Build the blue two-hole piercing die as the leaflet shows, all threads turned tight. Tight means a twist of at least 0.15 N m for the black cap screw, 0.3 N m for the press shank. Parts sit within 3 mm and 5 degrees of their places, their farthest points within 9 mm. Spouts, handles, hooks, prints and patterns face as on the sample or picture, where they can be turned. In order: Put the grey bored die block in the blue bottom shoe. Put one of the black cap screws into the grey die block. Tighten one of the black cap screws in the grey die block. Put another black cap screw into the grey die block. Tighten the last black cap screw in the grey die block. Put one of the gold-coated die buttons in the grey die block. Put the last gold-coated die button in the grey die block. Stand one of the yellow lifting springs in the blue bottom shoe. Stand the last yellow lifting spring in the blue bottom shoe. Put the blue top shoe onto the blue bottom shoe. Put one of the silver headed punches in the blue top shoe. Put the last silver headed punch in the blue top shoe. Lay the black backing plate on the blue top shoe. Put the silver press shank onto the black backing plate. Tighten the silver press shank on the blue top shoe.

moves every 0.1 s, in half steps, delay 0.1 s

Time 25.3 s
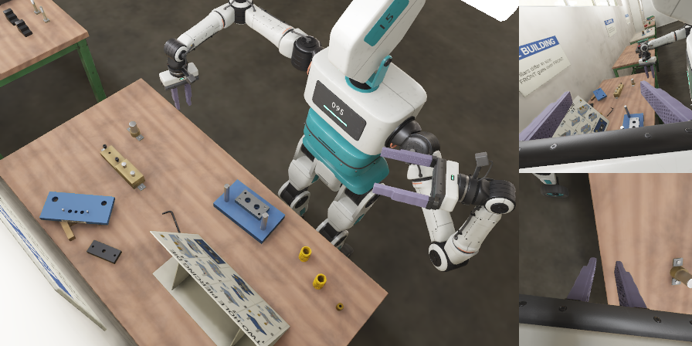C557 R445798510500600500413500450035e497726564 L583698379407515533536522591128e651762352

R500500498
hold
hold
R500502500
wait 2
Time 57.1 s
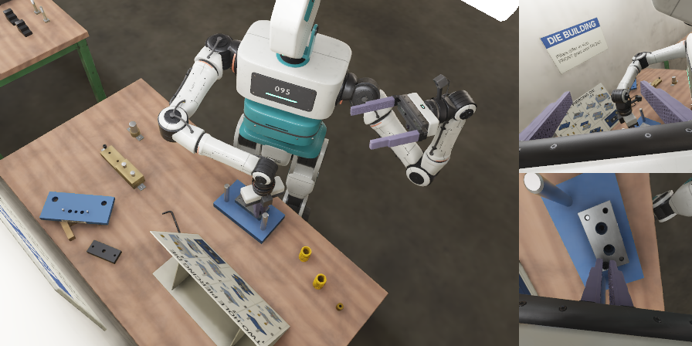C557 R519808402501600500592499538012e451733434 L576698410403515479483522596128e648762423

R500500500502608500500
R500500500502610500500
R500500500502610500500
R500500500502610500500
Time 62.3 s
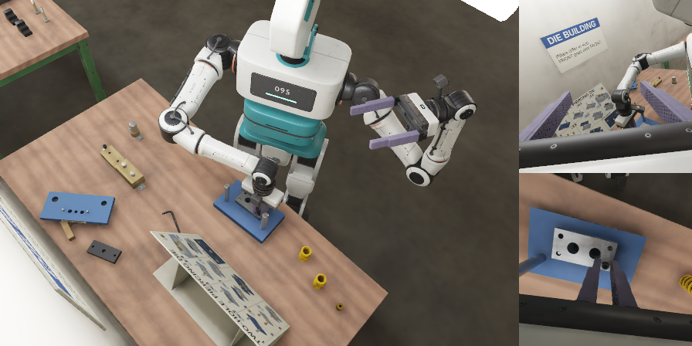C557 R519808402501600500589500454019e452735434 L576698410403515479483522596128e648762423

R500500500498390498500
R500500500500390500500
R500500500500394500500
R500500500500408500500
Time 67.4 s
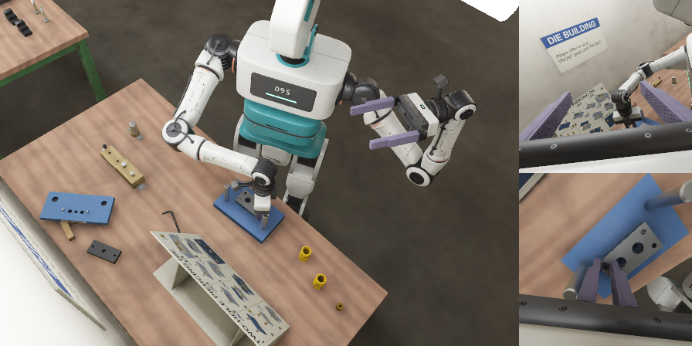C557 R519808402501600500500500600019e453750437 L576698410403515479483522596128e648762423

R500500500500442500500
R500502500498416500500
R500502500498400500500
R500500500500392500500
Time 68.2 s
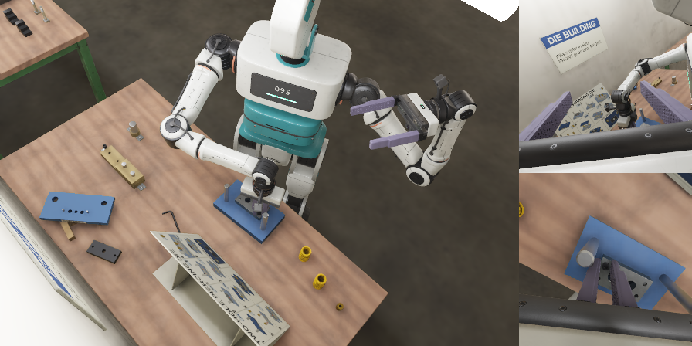C557 R519808402501600501403501524019e452744436 L576698410403515479483522596128e648762423

R500500500498390500500
R500500500500390500500
R500500500500390500500
R500500500500390500500
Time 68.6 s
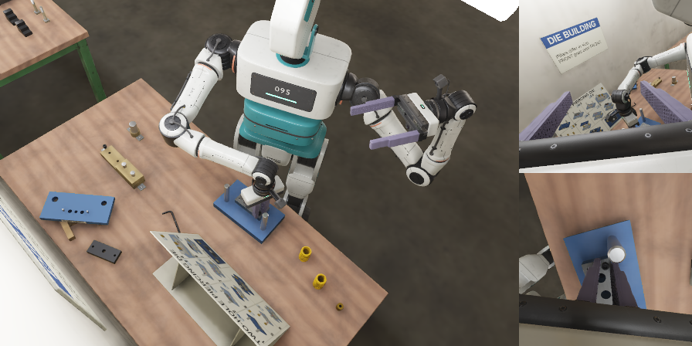C557 R519808402501600500417501445019e452741435 L576698410403515479483522596128e648762423

R500500500500390498500
R500500500500390498500
R500500500498390500500
R500500500498390500500
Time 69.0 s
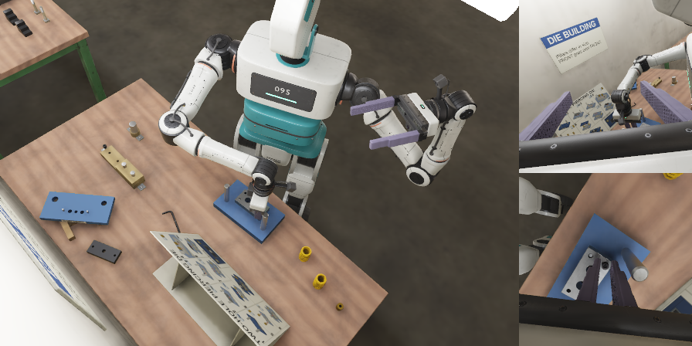C557 R519808402501600501475501403019e452738435 L576698410403515479483522596128e648762423

R500500500500392500500
R500500500500392500500
R500500500500390498500
R500498500500390498500
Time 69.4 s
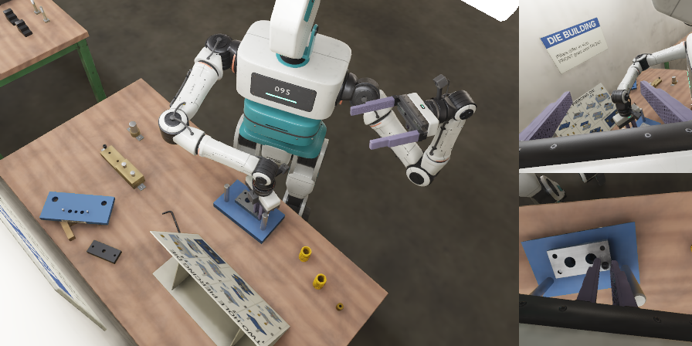C557 R519808402501600500554500416019e452736435 L576698410403515479483522596128e648762423

R500500500498390500500
R500500500498390500500
R500500500500390500500
R500500500500390500500
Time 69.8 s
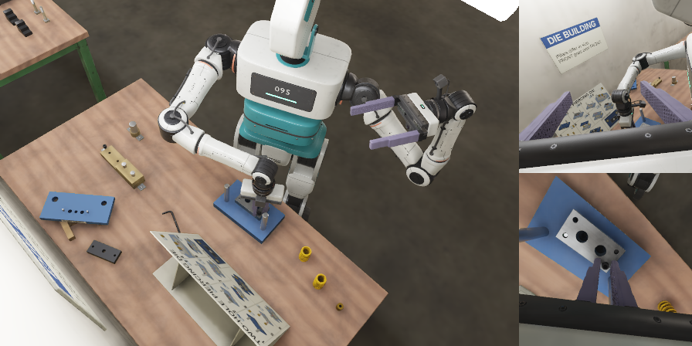C557 R519808402501600500600499494019e451734435 L576698410403515479483522596128e648762423

R500500500498394500500
R500500500498408500500
R500500500500428500500
R500500500500460500500
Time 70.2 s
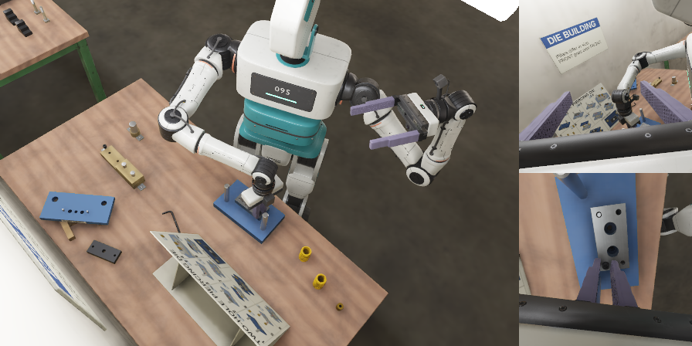C557 R519808402501600500578499563019e451733434 L576698410403515479483522596128e648762423

hold
R500500500500498500500
R500500500500500500481
hold
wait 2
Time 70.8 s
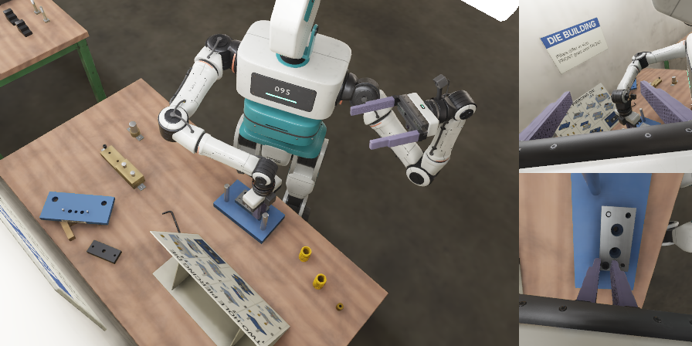C557 R519808402501600500570499572019e452733434 L576698410403515479483522596128e648762423

hold
hold
hold
hold
R498500500500528500500
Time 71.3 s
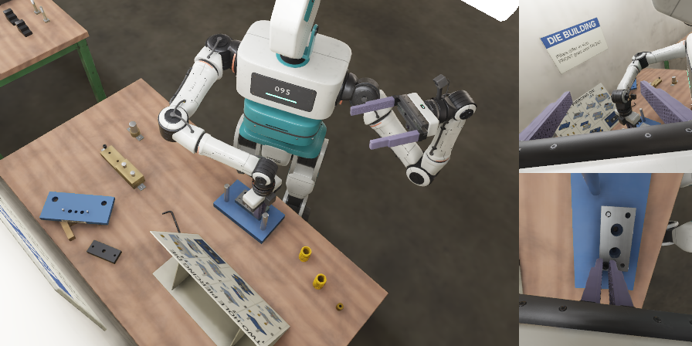C557 R519808402501600500570499572012e451733434 L576698410403515479483522596128e648762423

R500500500500558500500
R500500500502582500500
R500500500502596500500
R500500500502604500500
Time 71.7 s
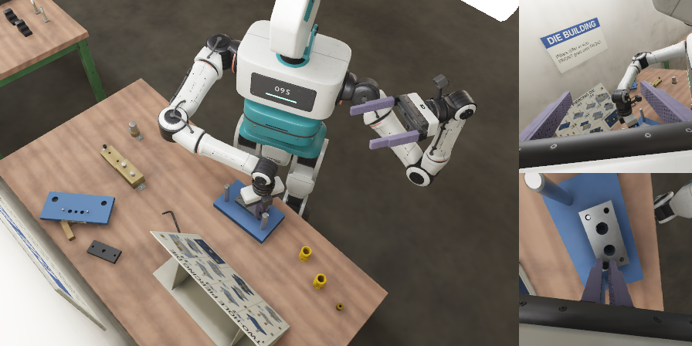C557 R519808402501600500595499531012e451733434 L576698410403515479483522596128e648762423

R500500500502606500500
R500500500502606500500
R500500500502606500500
R500500500502606500500
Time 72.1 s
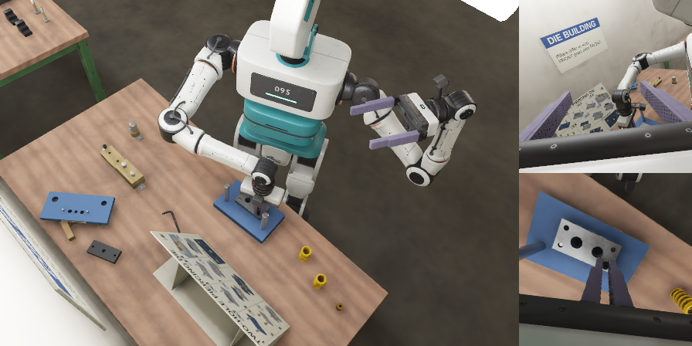C557 R519808402501600500589499454012e451735435 L576698410403515479483522596128e648762423

R500500500502606500500
R500500500502606500500
R500500500502604500500
R500500500502604500500
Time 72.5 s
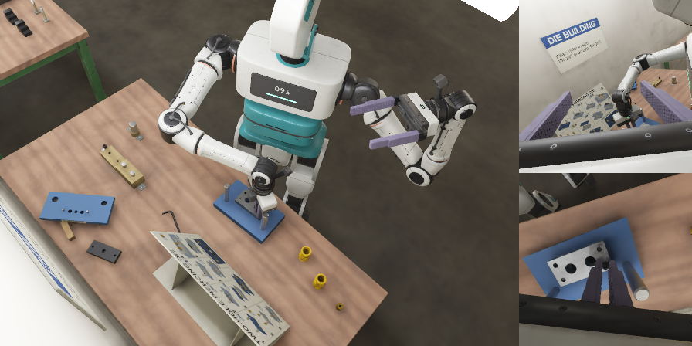C557 R519808402501600500528499404012e451736435 L576698410403515479483522596128e648762423

R500500500502606500500
R500500500502606500500
R500500500502606500500
R500500498502606500500
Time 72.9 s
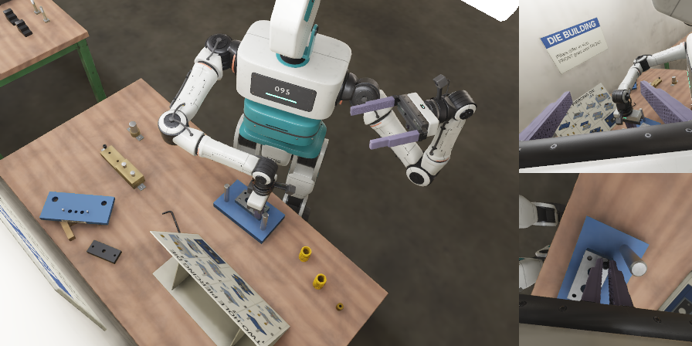C557 R519808402501600499451500413012e451738435 L576698410403515479483522596128e648762423

R500500498502606500500e504520503
R500500498502606498500
R500500498500606498500
R500500500500608500500
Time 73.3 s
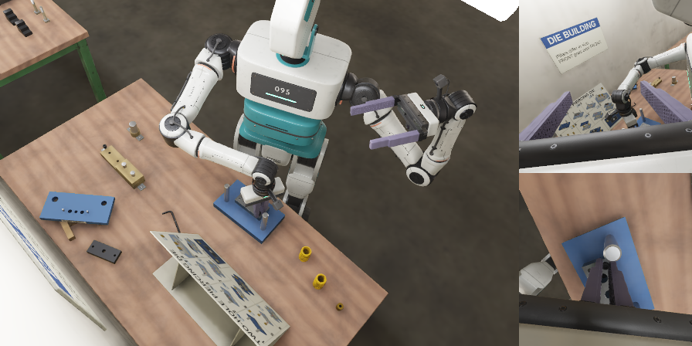C557 R519808402501600500403501474012e452742436 L576698410403515479483522596128e648762423

R500500500502610502500
R500500500502608500500
R500500500500604500500
R500500502500590500500
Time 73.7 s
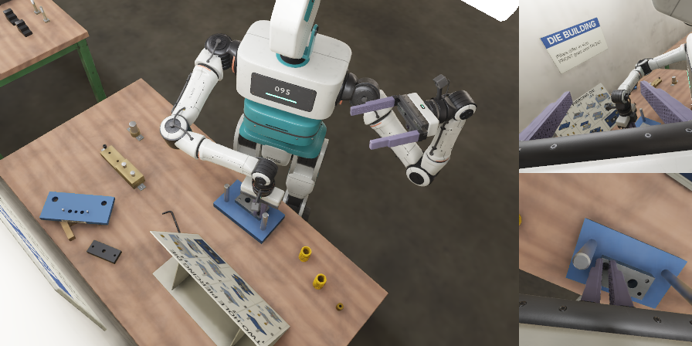C557 R519808402501600500414501551012e452744436 L576698410403515479483522596128e648762423

R502500502502572500500
R500500500502542500500
R500500500500516500500
hold
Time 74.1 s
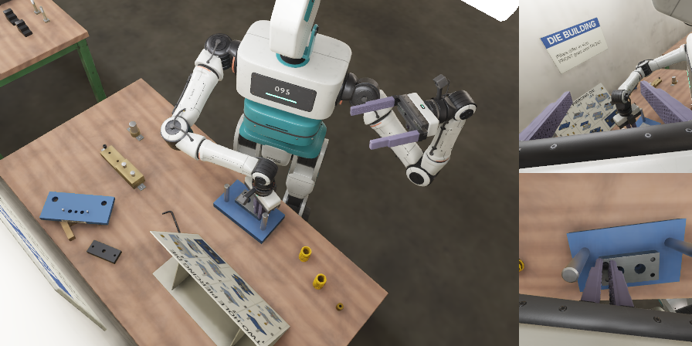C557 R519808402501600500442500582012e452747437 L576698410403515479483522596128e648762423

hold
hold
R500500500500502500510
R500500500500502500509
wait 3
